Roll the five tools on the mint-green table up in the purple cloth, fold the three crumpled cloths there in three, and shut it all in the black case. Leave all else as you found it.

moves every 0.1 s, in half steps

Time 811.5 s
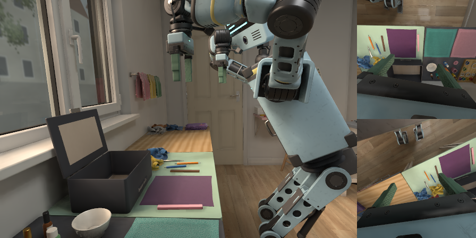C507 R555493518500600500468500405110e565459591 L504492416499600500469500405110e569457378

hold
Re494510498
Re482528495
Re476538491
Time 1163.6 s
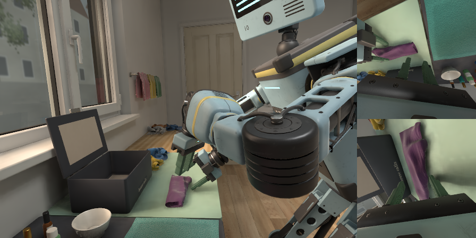C507 R502586445420559510558581493063e546544516 L499562408472594520441500419030e536523324

hold
R504500500
R510500500
R516500497
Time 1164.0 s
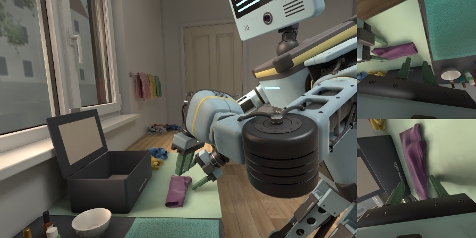C507 R503585445420559510558581493063e546544516 L499562408472594520441500419030e536523324

R520498497
R524498497
R526498497
R528496497500498500500
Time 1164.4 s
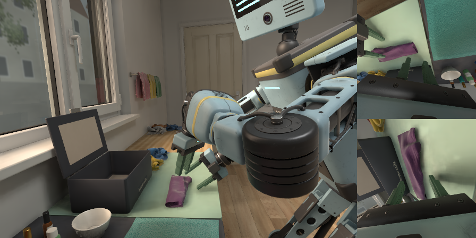C507 R508585445420559509558581493063e547546516 L499562408472594520441500419030e536523324

R530496497
R532494497e500502494
R532494497500502500497
R524490497496504496500
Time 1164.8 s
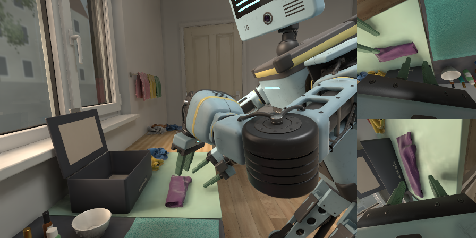C507 R514584444420559509558581493060e547547515 L499562408472594520441500419030e536523324

R516486501494506490495
R510472510489508484500
R507462516485510483496
R507454520485510483500
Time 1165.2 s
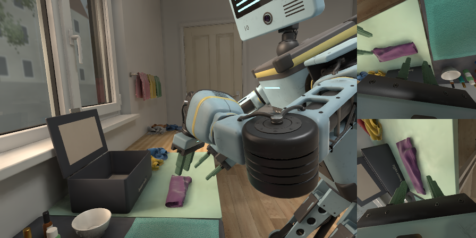C507 R517577446428568508566573482051e548547517 L499562408472594520441500419030e536523324

R505454520489510484500
R503464514492508488500
R502476510494506492500
R502488506
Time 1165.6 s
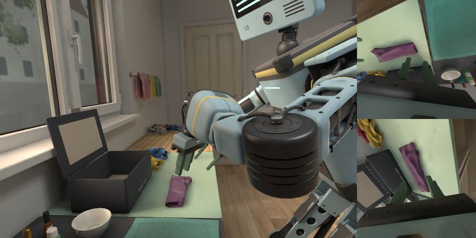C507 R518570449434574508571566474051e548546520 L499562408472594520441500419030e536523324

hold
hold
hold
R498500504494502498500 L500500500500502500500
R500500508488506496497e507500516 L498500502498506498504
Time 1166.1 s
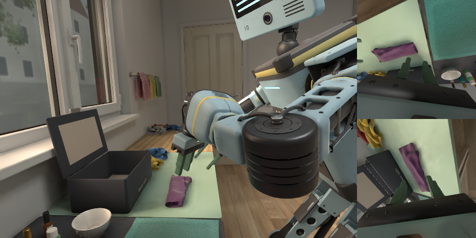C507 R518570449434575506571564471051e548546521 L499562408473594520440500420030e536523324

R501500514482512495500 L498500502496510496500
R499502518478516495500 L498502504496514496506
R499504518474516493500 L498504508496514496500
R501502518472516493500 L496502510496514496504
